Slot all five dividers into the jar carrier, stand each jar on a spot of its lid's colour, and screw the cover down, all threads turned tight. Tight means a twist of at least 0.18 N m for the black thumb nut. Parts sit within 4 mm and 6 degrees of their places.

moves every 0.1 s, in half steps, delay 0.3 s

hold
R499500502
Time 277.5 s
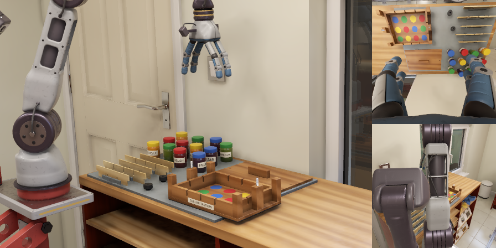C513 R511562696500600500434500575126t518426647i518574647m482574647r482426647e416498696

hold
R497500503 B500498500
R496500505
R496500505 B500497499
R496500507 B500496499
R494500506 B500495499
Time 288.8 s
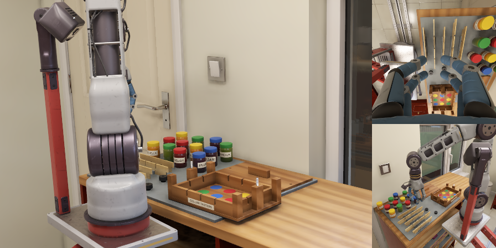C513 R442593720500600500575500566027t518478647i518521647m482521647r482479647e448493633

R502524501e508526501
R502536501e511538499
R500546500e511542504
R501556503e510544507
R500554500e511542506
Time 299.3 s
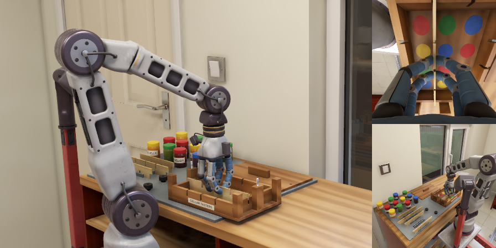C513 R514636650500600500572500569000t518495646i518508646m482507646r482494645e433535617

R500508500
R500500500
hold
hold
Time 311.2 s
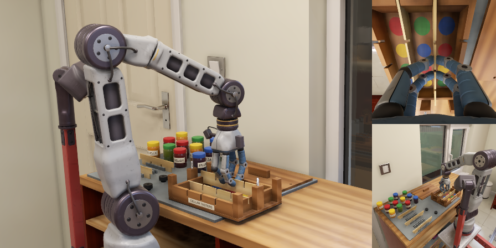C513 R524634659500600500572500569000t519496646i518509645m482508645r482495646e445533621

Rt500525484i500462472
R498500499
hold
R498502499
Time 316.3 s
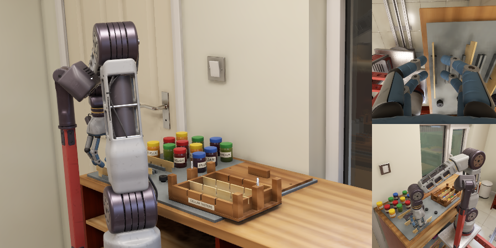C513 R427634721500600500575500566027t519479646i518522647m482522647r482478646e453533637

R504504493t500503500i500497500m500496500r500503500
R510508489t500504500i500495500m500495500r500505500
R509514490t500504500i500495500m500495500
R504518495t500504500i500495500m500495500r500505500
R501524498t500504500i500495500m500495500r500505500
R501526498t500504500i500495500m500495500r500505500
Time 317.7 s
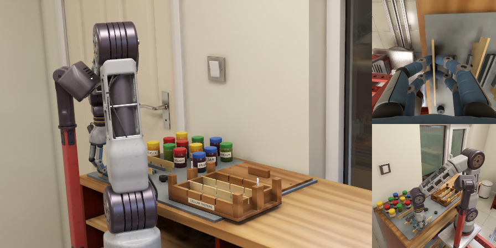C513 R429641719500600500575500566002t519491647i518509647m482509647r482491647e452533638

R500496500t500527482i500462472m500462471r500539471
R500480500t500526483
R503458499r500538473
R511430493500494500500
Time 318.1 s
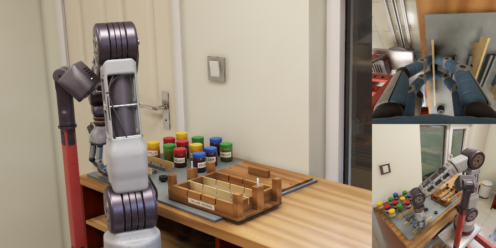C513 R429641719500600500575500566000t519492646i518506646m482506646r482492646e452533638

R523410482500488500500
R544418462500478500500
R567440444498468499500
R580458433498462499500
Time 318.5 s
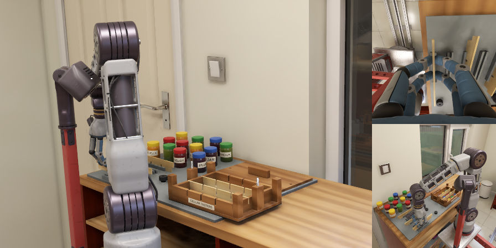C513 R429634718500600500575500566000t519493645i518506646m482506646r482493646e454533633

R584472428498460499500
R585482426499458497500
R587488427499456497500
R589490428499456497500
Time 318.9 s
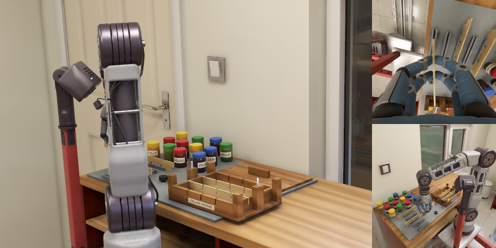C513 R442618707499600500558500581000t519493645i518506646m482506646r482493646e458533616

R589492428499458497500
R587492427499458497500
R587492425499456497500
R589490426499456497500
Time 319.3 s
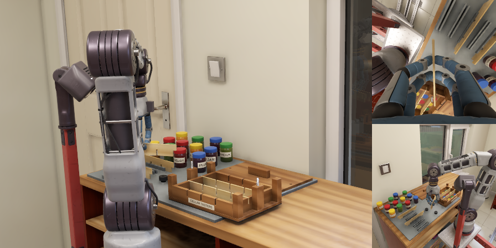C513 R461614692499600500530500595000t519493645i518506646m482506646r482493646e454536598

R589490426499458497500
R589492428499458497500
R589496428497456497500
R589500426497456497500
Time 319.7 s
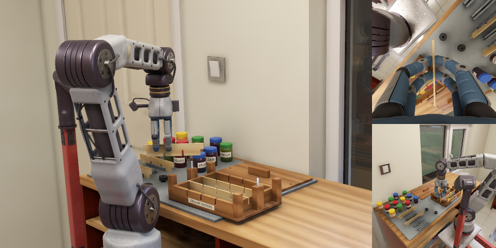C513 R479612676499600501498499600000t519493645i518506646m482506646r482493646e439540590

R589504426497456497500
R589510426499458497500
R589520428498458499500
R580534435496462499500
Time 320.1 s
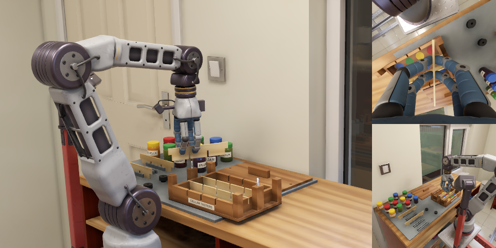C513 R498611660499600501467499594000t519493645i518506646m482506646r482493646e424540601

R568544444497468497500
R546550460499478497500
R529552476499486497500
R514540490
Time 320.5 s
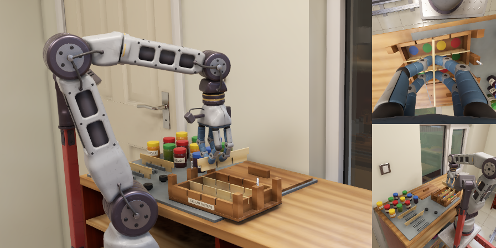C513 R516615645499600501441499581000t519493645i518506646m482506646r482493646e427537617

R508526496498498499500
R503512499
hold
hold
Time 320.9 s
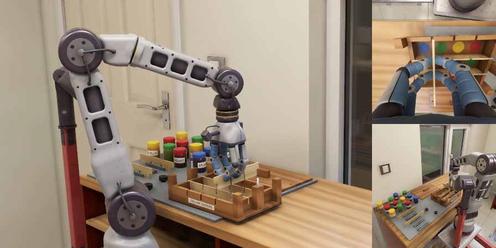C513 R523625639500600501432499573000t519493645i518506646m482506646r482493646e433535622

hold
hold
R500504500
R501508498497500501500
R501510498
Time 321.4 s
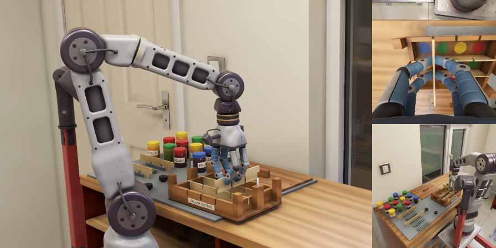C513 R523626639500600500432500573000t519493645i518506646m482506646r482493646e434535622

R501510498497500503500
R499510497
R501510498
R502506501
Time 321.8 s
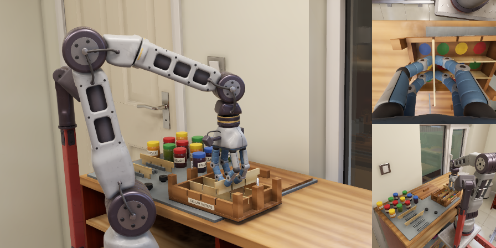C513 R523628639499600499432500573000t519493645i518506646m482506646r482493646e435535622

R503504503
R503502503501500498500
R503504503
R501506503503500497500
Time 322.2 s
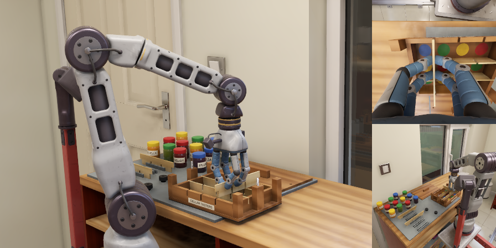C513 R523629639498600498432500573000t519493645i518506646m482506646r482493646e437534622

R500510500
hold
R499504497
R498502499
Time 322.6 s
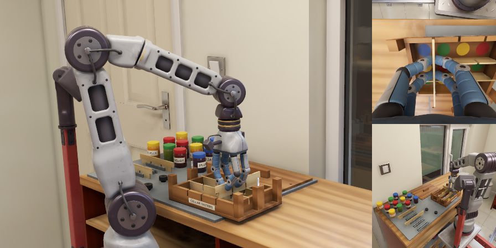C513 R523630639499600499432500573000t519493645i518506646m482506646r482493646e437534622

hold
R500500500
hold
hold
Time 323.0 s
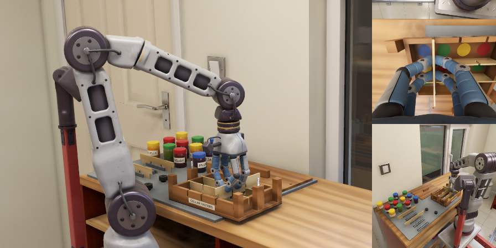C513 R523631639500600499432500573000t519493645i518506646m482506646r482493646e436534622

R500504500t500525485i500462472
R500510500
R500512500
R500510500
R499508502
R497506503
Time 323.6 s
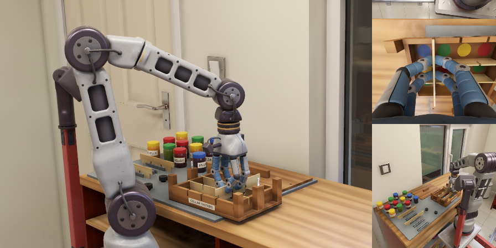C513 R523632639500600499432500573000t519493645i518506646m482506646r482493646e437534622

R497502503
R497502503
R497504501
R500506500502500501500
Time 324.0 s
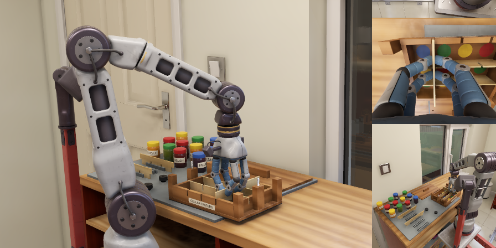C513 R523634639500600499432500573000t519493645i518506646m482506646r482493646e437534622

hold
R500502500
hold
hold
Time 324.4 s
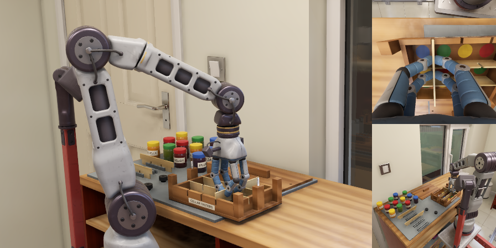C513 R523635639500600499431500573000t519493645i518506646m482506646r482493646e438534622

R500504500
R500508500
R500510500
R500512500
R500512500
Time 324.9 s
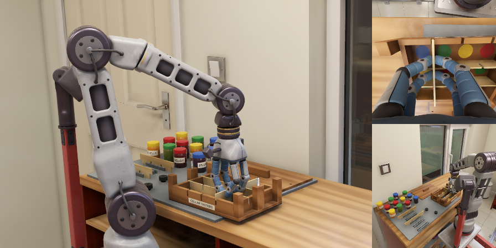C513 R523636639499600500431500573000t519493645i518506646m482506646r482493646e438534623

R500512500
R500508500
hold
hold
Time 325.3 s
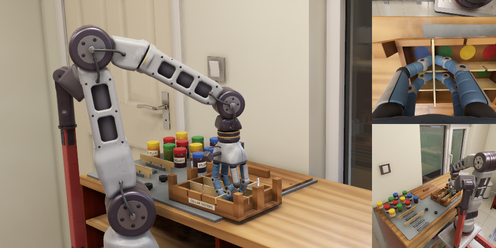C513 R523638639499600500431500573000t519493645i518506646m482506646r482493646e439534623

Rt500513493i500479488m500479488r500521489
R500500500t500499500i500499500m500499500r500501500
Ri500501500m500501500r500499500
hold
R500500500t500500499m500500499r500500499
Rt500499500i500500499
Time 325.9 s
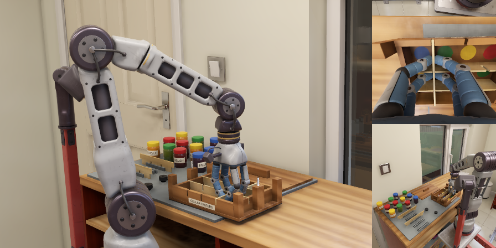C513 R523638639499600500431500573000t519491646i518507646m482507646r482491646e440534623

R500498500t500495500i500504500m500504500r500496500
R500492500t500490500i500511500m500511500r500491500
R497472501t500488500i500514500m500514500r500488500
R494450506501502498500t500493501i500510501m500510501r500491501
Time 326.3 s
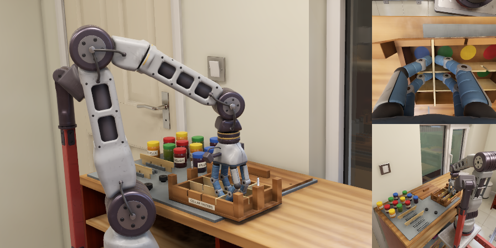C513 R523638639499600500431500573003t519490646i518509646m482509646r482490646e439534623

R483428520500510500500r500496501
R472418535500518500500i500501500m500501500
R457432554500526500500
R445456566500532500500
